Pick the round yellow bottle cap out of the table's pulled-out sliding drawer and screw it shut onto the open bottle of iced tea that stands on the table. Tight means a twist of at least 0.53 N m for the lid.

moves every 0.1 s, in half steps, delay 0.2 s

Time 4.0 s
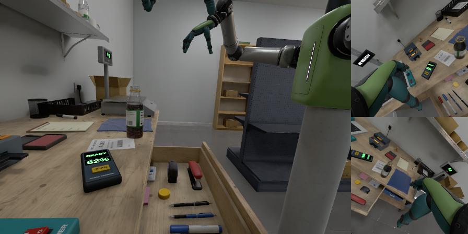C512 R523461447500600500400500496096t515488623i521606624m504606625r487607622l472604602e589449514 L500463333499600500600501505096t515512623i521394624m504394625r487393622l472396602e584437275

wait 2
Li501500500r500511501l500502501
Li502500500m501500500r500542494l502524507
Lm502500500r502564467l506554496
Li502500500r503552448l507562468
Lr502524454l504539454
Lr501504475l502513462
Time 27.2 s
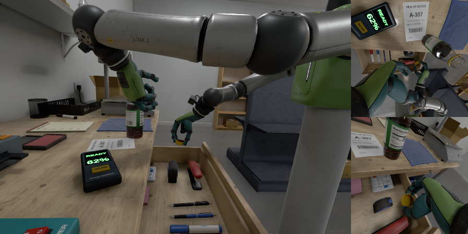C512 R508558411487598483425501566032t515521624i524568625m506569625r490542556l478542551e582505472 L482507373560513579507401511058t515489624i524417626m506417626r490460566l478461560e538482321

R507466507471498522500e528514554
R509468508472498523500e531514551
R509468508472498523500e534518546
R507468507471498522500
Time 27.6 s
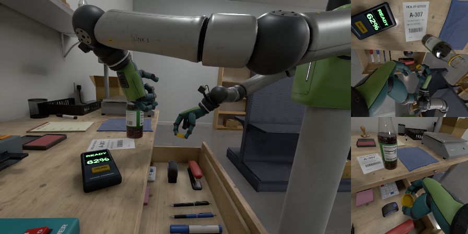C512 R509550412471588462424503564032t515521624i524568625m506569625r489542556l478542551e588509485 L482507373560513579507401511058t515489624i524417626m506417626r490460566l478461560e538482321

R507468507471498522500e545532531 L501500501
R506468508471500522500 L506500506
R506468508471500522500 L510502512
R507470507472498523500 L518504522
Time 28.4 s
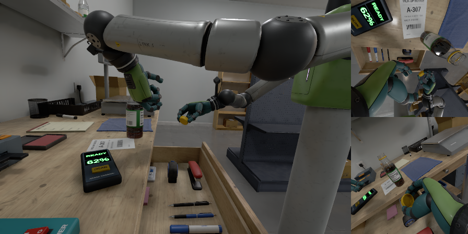C512 R511535413448550431421503561032t515521624i524568625m506569625r489542556l478542551e607521498 L486507378560513579507401511058t515489624i524417626m506417626r490460566l478461560e540485319

R506470506472500523500e545534490 L538508547500498500500
R506470506471500522500 L538508544
R507468504470498523500e554550460 L538508544
R506470506472498523500e562558440 L535506547499500501500
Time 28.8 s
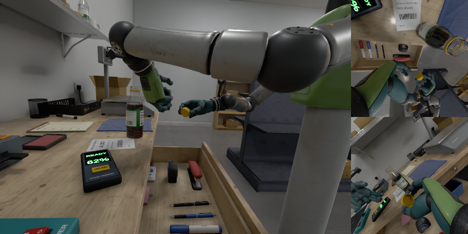C512 R512526414442521421420502560032t515521624i524568625m506569625r489542556l478542551e619529497 L495509390558515580508401512058t515489624i524417626m506417626r490460566l478461560e544490315

R503472506472500523500e562558423 L537506546499498501500
R503476506475500520500e552546422 L534506540
R504480504479500516500e540534428 L528506535
R503484503483500512500e528524441 L519504526
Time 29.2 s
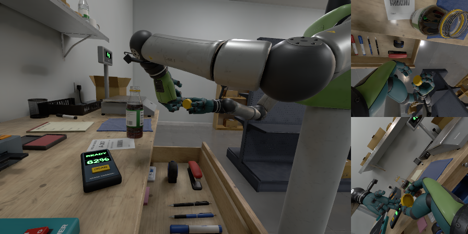C512 R513519415442497419419500558032t515521624i524568625m506569625r489542556l478542551e628538487 L502510399558516580509401513058t515489624i524417626m506417626r490460566l478461560e545493315

R501488501489500509500e520516453 L513502518
R501492501493500504500 L507502510
R500496500494500503500 L506502506
hold
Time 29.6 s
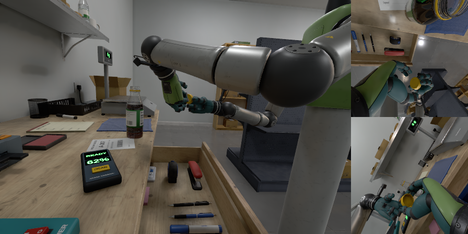C512 R514514416444481420418500558032t515521624i524568625m506569625r489542556l478542551e636544473 L507511405558515580509401513058t515489624i524417626m506417626r490460566l478461560e545495316

R500500500
hold
hold
hold
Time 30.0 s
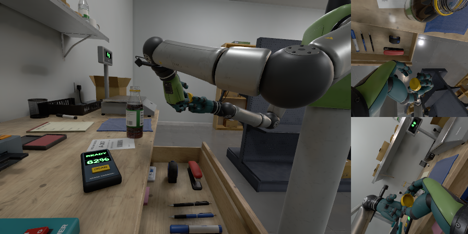C512 R514514416444479420418500558032t515521624i524568625m506569625r489542556l478542551e636544472 L507512406558515580509401513058t515489624i524417626m506417626r490460566l478461560e545495316

L503502506
L509504511
L515508517
Rt500522495i498488497m501489497r500501500 L515508517
L512506514
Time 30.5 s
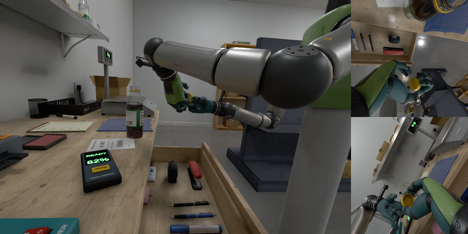C512 R514514416444479420418500558032t515521624i524568625m506569625r489542556l478542551e636544472 L508512407558515580509401513058t515490624i524417626m506417626r490460566l478461560e546496316

L506504508
L503502506
L502500504
Rt503523494
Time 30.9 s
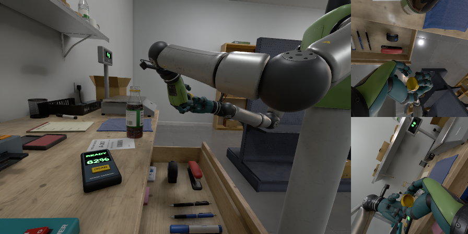C512 R514514416444479420418500558033t513521624i524567625m507569626r490543556l478542551e636544472 L510514410558515580508401513058t515489624i524417626m506417626r490460566l478461560e546497317

hold
hold
L501500501t500493500i500505500m500506500
Rt504522495 Lt500488500i500511500m500511500
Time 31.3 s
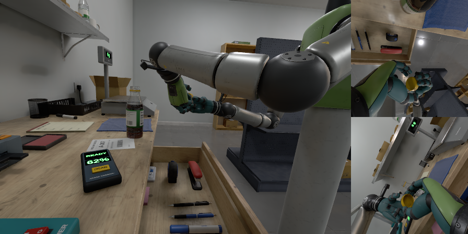C512 R514514416444479420418500558033t513521624i524567625m507569626r490543556l478542551e636544472 L511514410558515580509401513058t515489624i524417626m506417626r490460566l478461560e546497317

Lt500487500i500512500m500512500
Lt500489500i500513500m500513500
Lt500500499i500500499m500500499
Lt501494498i499501499m500501498r500500499l501499499
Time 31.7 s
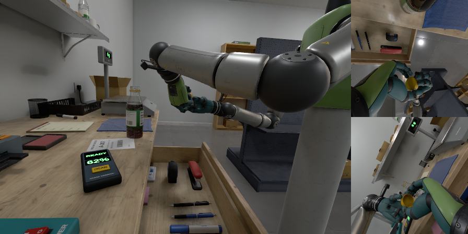C512 R514514416444479420418500558033t514520624i524567625m507569626r490543556l478542551e636544472 L511514410558515580509401513040t515481625i524426626m506426626r490460566l478461560e546497317

Lt501484496i499504498m500504497r500500497l501500497
Lt501480495i499508498m500508497
Lr500500497l501500497
Lt501480495i499510498m499510497r500500497l501500497
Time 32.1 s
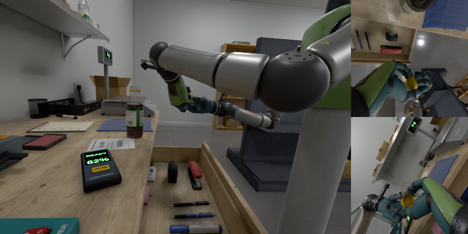C512 R514514416444479420418500558033t515520624i524567625m507569626r490543556l478542551e636544472 L511513410558515580509401513035t515479624i524429625m506429624r490460565l479461558e546497317

Rt503517496i498491497m499492497 Lm499510498
Rt501506499i499497499m500497499 Lr500500497l500500498
Rt500499500i500501500m500501500 Lm500509498r500499497l500500498
Rt500499500
R500500500t500499500i500502500m500502500 Lr500499498l500499498
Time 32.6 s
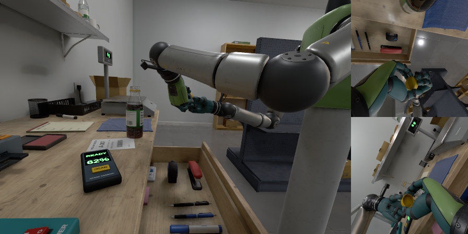C512 R514514416444479420418500558034t514519624i523568625m507569626r490543556l478542551e636544472 L511514410558515580509401513033t515478624i524430625m506430625r490460560l479461554e546497317

Rt500498500i500503500m500503500
Rt501495500i500507500m500507500r500499501l500499501
Rt501490500i500512500m500512500r500500503l500499504 Lr500499499l500499499
Rt501487500i500516500m500515500r500499504l500499503
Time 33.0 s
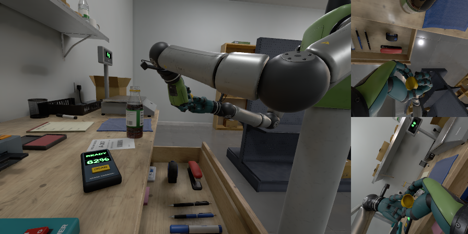C512 R514514416444479420418500558039t514517624i524571625m507572626r490543556l478542551e636544472 L511514410558515580509401513033t515478624i524430625m506430625r490459558l479460552e546497317

Rt500485500i500518500m500516500r500499503l501498504
Rt500484500i500518500m500517500r500497504l501498503 Lm500509497r500499499l500499499
Rt500483498i500517499m500517499r500498504l501499503
Ri500513498m500514499l501499502
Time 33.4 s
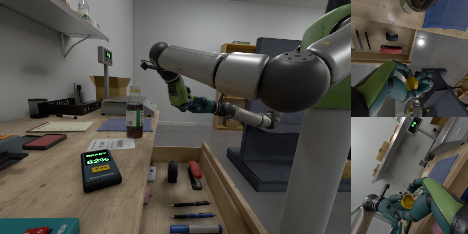C512 R514514416444479420418500558068t515504625i524587626m507587626r490542560l478540555e636544472 L511514410558515580509401513033t515478624i524430625m506430625r490458557l478459551e546497317

Rr500500502l501500502
Rr500500502
Ri500501500r500500502
Rl500501501
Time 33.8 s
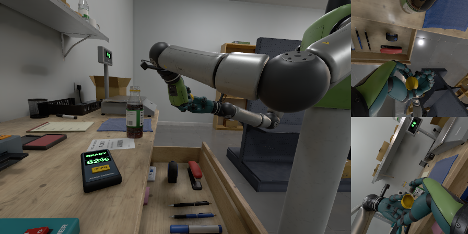C512 R514514416444479420418500558096t515488623i524605624m507606625r490540564l479538558e636544472 L511514410558515580509401513033t515478624i524430625m506430625r490458556l478458551e546497317

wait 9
L499500499
R503502503 L494498492t503480495r499499500
R506502508 L487494482499500501500
R510504515 L478488479497498503500
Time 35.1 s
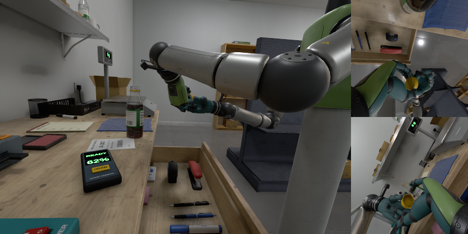C512 R514514416444479420418500558096t515488623i524606624m507606625r490540566l479539560e636544472 L511514410558515580509401513033t515478624i524430625m506430625r490458556l478458550e546497317

R513506521 L473482480492496503500
R509510528 L477478486482494508500
R498514531503500500500 L480476495471492514500
R486512523507500498500 L479472499466490515500
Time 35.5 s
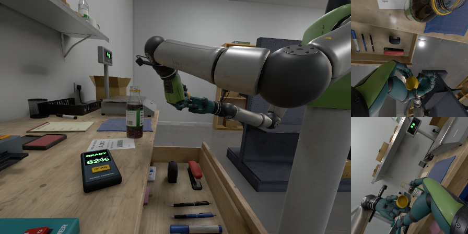C512 R517515420444479420418500558096t515488623i524606624m507606625r490540566l479539560e640545475 L506511406556521581510402518033t516478624i524430625m506430625r489457556l478458550e544492317

R473508511513500498500 L477468501466490515500
R462508502514500497500 L477466501466492515500
R458510498514500497500 L479468502466492512500e474450530
R456510500514500497500 L477468503466490512500e475438526
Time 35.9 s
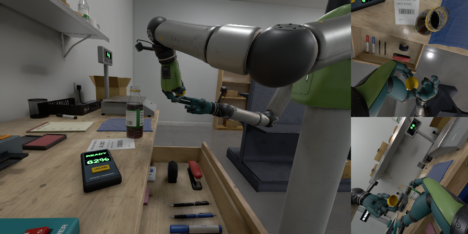C512 R512518424444485419418497557096t515488623i524606624m507606625r490540566l479539560e634542481 L501505405546546576519411542033t516478624i524430625m506430625r489457556l478458550e539483321

R456510500511500497500 L476470502466490515500t501480495e478428526
R453512500511500497500 L473472502466490515500e481424529
R455512498514500497500 L475476504468490514500e484426534
R455510498514500497500 L473480505466490515500e488426539
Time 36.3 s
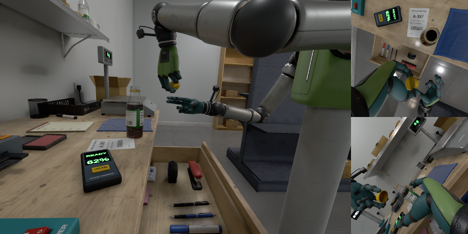C512 R504520424443493418418494557096t515488623i524606624m507606625r490540566l479539560e626539483 L496500405537565566522425562033t516478624i524430625m506430625r489457556l478458550e535472326

R456510500511500497500 L470484502466490515500e491430544
R455510498511500497500 L462486502466490515500e493432554
R455510498514500497500 L452490504468492514500e496436565
R455510498514500497500 L446496504468490514500e499444576
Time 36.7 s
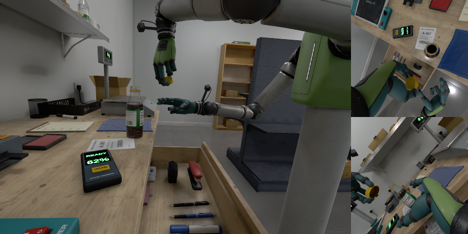C512 R492523423443503418418490556096t515488623i524606624m507606625r490540566l479539560e614532485 L488495405523585547523448582033t516478624i524430625m506430625r489457556l478458550e531452338

R456510500511500497500 L441502504466490515500e501464586
R456510497511500497500 L438508505466490515500e501488595
R455510498514500497500 L436512506468490514500
R460510498511500497500 L442514506472492512500
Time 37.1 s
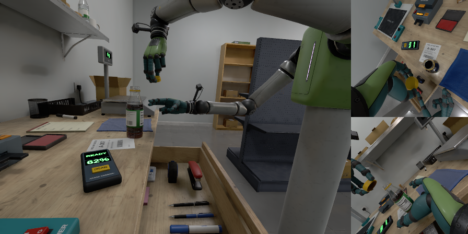C512 R483525423444511418417487555096t515488623i524606624m507606625r490540566l479539560e607528484 L477495405513595528521470593033t516478624i524430625m506430625r489457556l478458550e531445351

R467508499508502497500 L452514504476494511500
R476506499507502498500 L465512502480496509500
R483504500506500500500 L477510503487496507500
R490504499 L486508503493498504500
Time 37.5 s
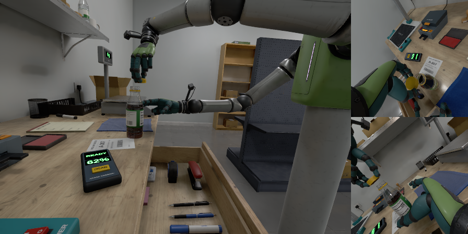C512 R474528423444519420417484554096t515488623i524606624m507606625r490540566l479539560e598521481 L463497404502600505517495598033t516478624i524430625m506430625r489457556l478458550e534449377

R494500500501500499500 L493506502
L497504500
L499500499499500501500
hold
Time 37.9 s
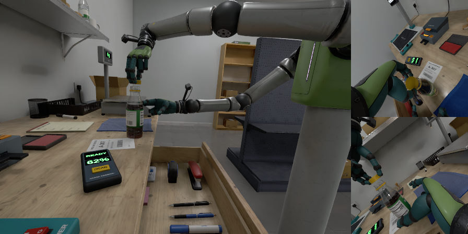C512 R472528423444521420417483553096t515488623i524606624m507606625r490540566l479539560e596520481 L460498404500600500516500599033t516478624i524430625m506430625r489457556l478458550e536451383

Lt500480495m500510496
hold
hold
Ri499500500m499500500r500500503l500499501
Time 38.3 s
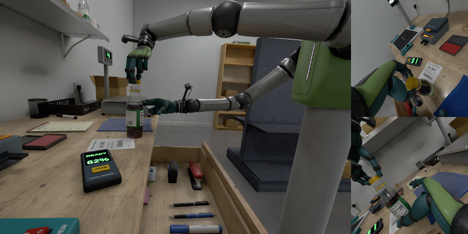C512 R472528423444521420417483553096t515488623i524606624m507606625r490540566l479539560e596520481 L460498404499600500516501599033t515478624i524430625m507430625r489457556l478458550e536451383

Ri498500500m498500500r500499521l502496511
Ri498500500r498522548l500507535
Ri498500500m498500500r496550553l495538547
Rr498564534l491566531
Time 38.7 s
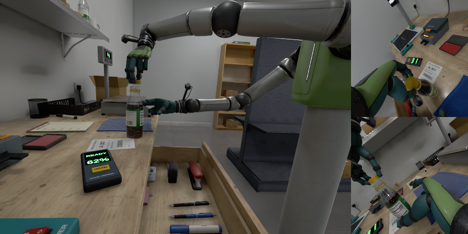C512 R472528423444521420417483553096t515488623i523606624m505606625r490538578l480536566e596520481 L460498404499600500516500599033t514478624i524430625m507430625r489457556l478458550e536451383

Rr500548509l493553511
Rl498528495 Lt502480495
Rr500509498l500511495
hold
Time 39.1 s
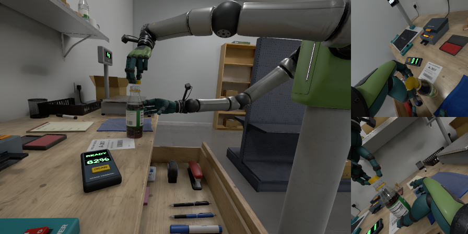C512 R472528423444521420417483553096t515488623i521606624m504606625r487598624l472593608e596520481 L460498404499600500516500599033t514478624i524430625m507430625r489457556l478458550e536451383

hold
hold
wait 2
Lt503480495
hold
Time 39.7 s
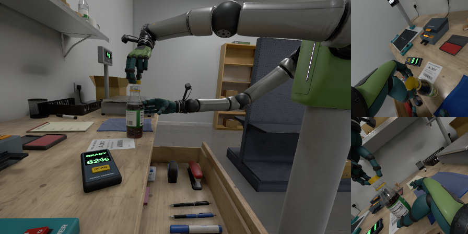C512 R472528423444521420417483553096t515487623i521606624m504606625r487607622l472604602e596520481 L460498404499600500516500599033t515478624i524430625m507430625r489457556l478458550e536451383

hold
hold
hold
hold
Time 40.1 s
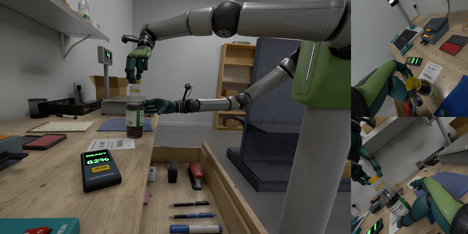C512 R472528423444521420417483553096t515487623i521606624m504606625r487607622l472604602e596520481 L460498404499600500516500599033t516478624i524430625m507430624r489457556l478458550e536451383

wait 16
Lt501480496m499510497
Re505510489
hold
Re507512484
hold
Re505510486
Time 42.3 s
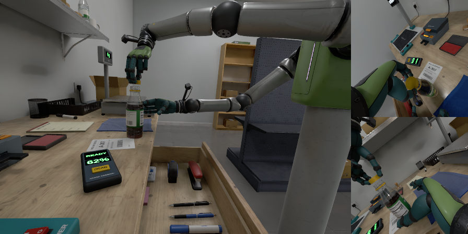C512 R472528423444521420417483553096t515487623i521606624m504606625r487607622l472604602e597521480 L460498404499600500516500599033t516478624i524430625m506430625r489457556l478458550e536451383

hold
Re505510486
hold
Re505508486
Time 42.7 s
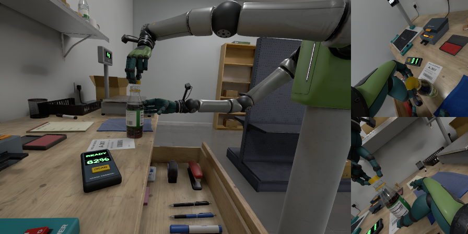C512 R472528423444521420417483553096t515487623i521606624m504606625r487607622l472604602e598523477 L460498404499600500516500599033t516478624i524430625m506430625r489457556l478458550e536451383

hold
Re505510483
hold
Re506510479
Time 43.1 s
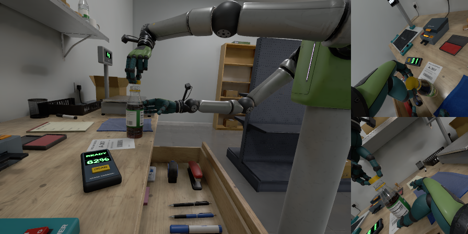C512 R472528423444521420417483553096t515487623i521606624m504606625r487607622l472604602e599525473 L460498404499600500516500599033t516478624i524430625m506430625r489457556l478458550e536451383

R499500501e506512473
Re508510471 Lt500480495
Re508510469
Re507510463
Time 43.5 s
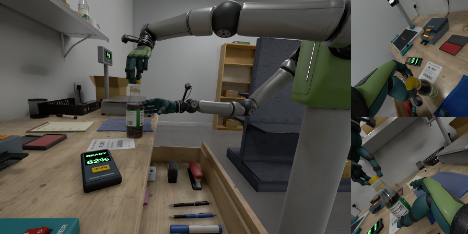C512 R472528423444521420417483553096t515487623i521606624m504606625r487607622l472604602e601528468 L460498404499600500516500599033t516478624i524430625m506430625r489457556l478458550e536451383

R500500500e509512453
Re508510445
R491504489t500511502i500495501m500494500r500495500l500497502e497500453
R476510464e474478487
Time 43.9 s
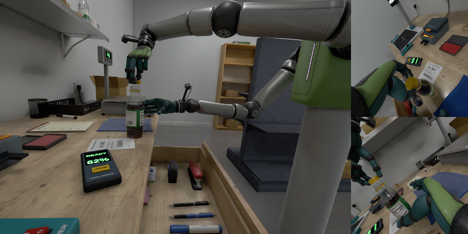C512 R472528423444521420417483553096t515487623i521606624m504606625r487607622l472604602e603530459 L460498404499600500516500599033t515478624i524430625m506430625r489457556l478458550e536451383

R466512449t500510501i500494501m500494500r500495500l500496502e457462517
R468512453t500506500i500494500m500494500r500495500l500496502
R473512458500500500500t500504500i500494500m500494500r500495500
R476512464t500506500i500495500m500494500r500495500l500499500
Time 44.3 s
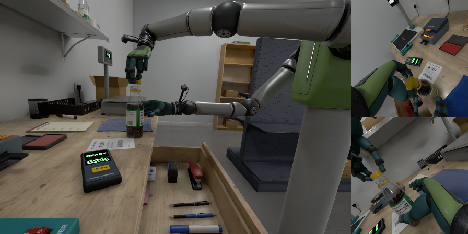C512 R466531414444521420417483553085t515499624i521598625m504599625r487601622l472600605e595523459 L460498404499600500516501599033t515478624i524430625m506430625r489457556l478458550e536451383

R478512477t500507500i500495500m500495500r500495500l501499500
R485508486t500506500i500495500m500495500r500495500
Rt500506500i500495500m500495500r500495500l500496502
Rt500505500i500495500m500495500r500495500l500491504
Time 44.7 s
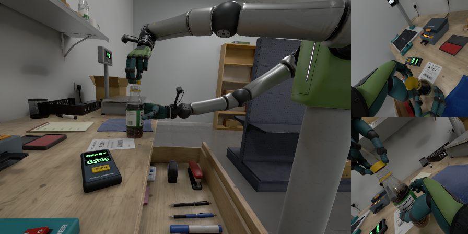C512 R461533408444521420417483553071t515506624i521591625m504592625r487594622l472598605e585512463 L460498404499600500516501599033t515478624i524430625m506430625r489457556l478458550e536451383

Rt500499500i500495500m500495500r500495500l500486504
Rt500499500i500495500m500495500r500495500
Ri500495500m500495500r500495500
R500500500i500501500m500495500r500495500l500497500
